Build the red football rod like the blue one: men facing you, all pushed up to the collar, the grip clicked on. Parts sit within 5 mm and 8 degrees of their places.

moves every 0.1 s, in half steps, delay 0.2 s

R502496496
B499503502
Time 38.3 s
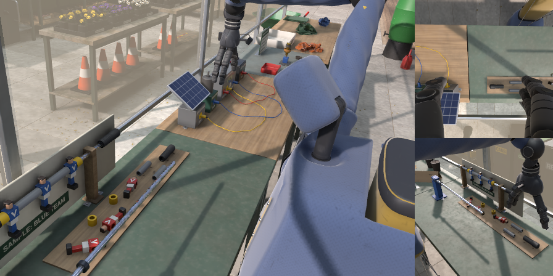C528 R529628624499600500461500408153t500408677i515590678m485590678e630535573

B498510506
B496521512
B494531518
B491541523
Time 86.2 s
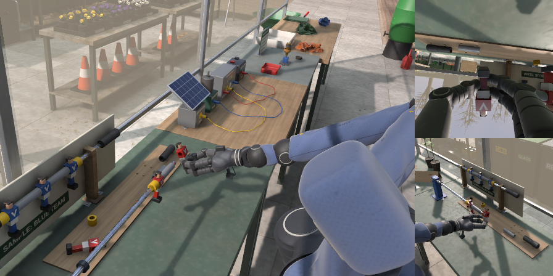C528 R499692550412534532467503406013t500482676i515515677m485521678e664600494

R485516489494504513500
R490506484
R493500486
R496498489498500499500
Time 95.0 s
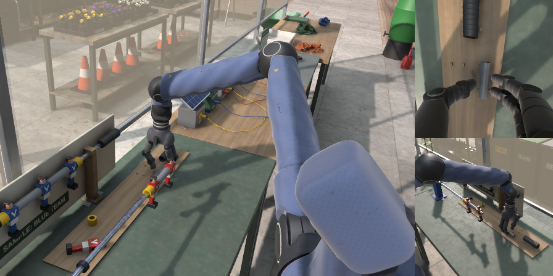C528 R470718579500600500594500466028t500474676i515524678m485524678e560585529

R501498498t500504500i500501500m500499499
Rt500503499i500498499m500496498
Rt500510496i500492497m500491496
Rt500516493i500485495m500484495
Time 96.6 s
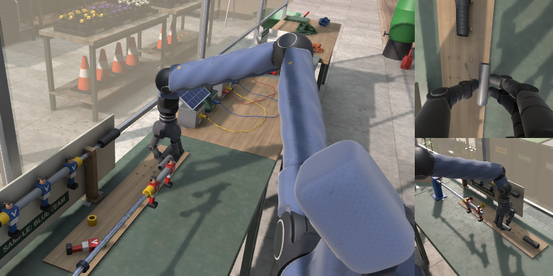C528 R478704572499600501594501466018t500479676i515519678m485519678e569576525

R554426448
R545436454
R527458464
R510480474
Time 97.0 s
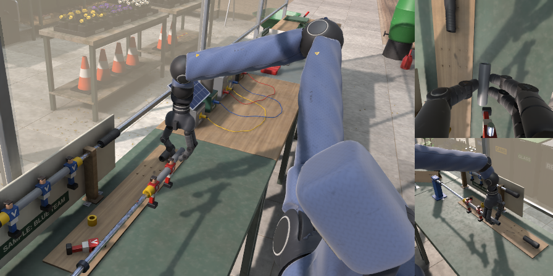C528 R488690562499600502594501466018t500479676i515519678m485519678e584563516

R499494482
R497496488
R500496491
hold
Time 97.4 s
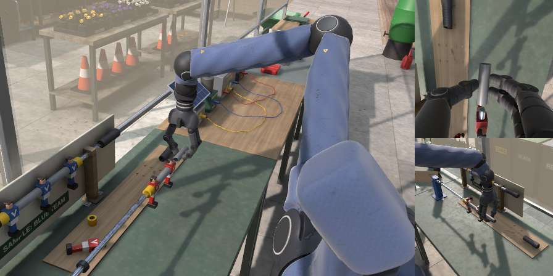C528 R491685556500600501594500466018t500479676i515519678m485519678e588559512

hold
hold
R502498490
R502498481
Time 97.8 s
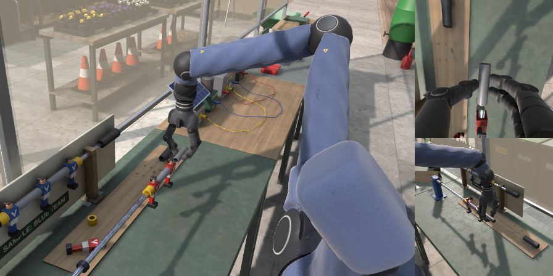C528 R491684556500600501594500466018t500479676i515519678m485519678e588559512

R497496477
R495494473
R492496470
R490496469
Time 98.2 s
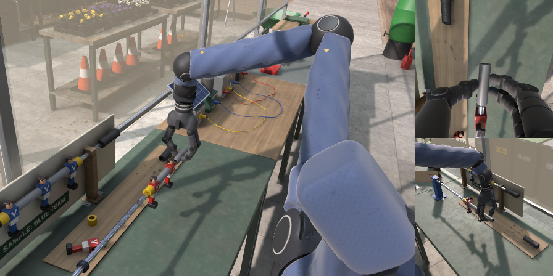C528 R491684552500600501594500466018t500479676i515519678m485519678e588559512

R486498458
R483498446
R482496439
R481496436
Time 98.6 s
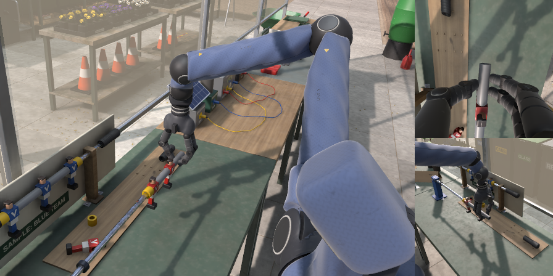C528 R488685545500600501594500466018t500479676i515519678m485519678e588559512

R479496435
R482496439
R485496451
R492496465
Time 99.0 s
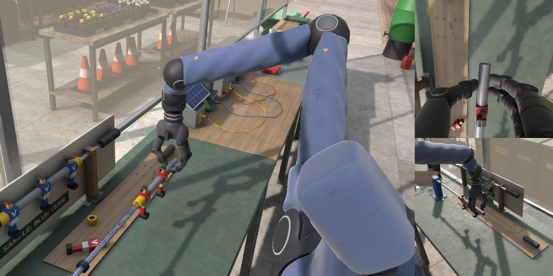C528 R483685533500600501594500466018t500479676i515519678m485518678e586559513

R498496481
Rm500486495
hold
hold
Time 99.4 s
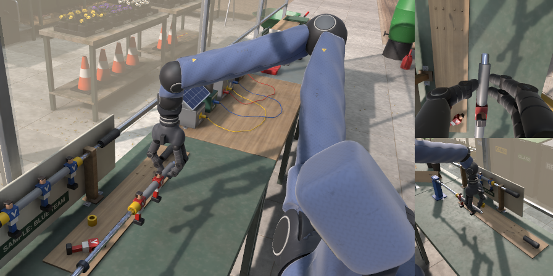C528 R481685526500600501594500466018t500479676i515519677m485518678e585559513

Rt500509497i500493498m500493498
R503494499t500499500i500499500m500499500
Rt500499500i500501500m500501500
R501492498t500498500i500503500m500503500
R501484498t500497500i500504500m500504500
R496470498500502500500t500492500i500509500m500510500
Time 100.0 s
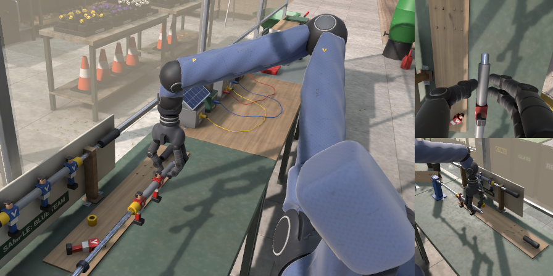C528 R481684526500600501594500466021t500476677i515519678m485519678e585559513

R480448495500504500500i500510500m500510500
R458434490500506500500
R434440476500508500500t500498500m500504500
R417460465500510500500t500501500i500499500m500499500
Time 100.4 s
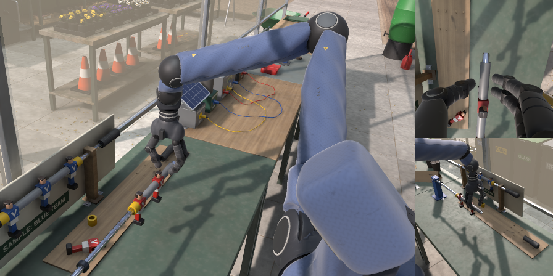C528 R479678526500600501594500465036t500470677i515528678m485528678e584557511

R413488449500510500500m500499500
R418510439499512502500t500501500
R426528431499520502500
R435540426499528502500
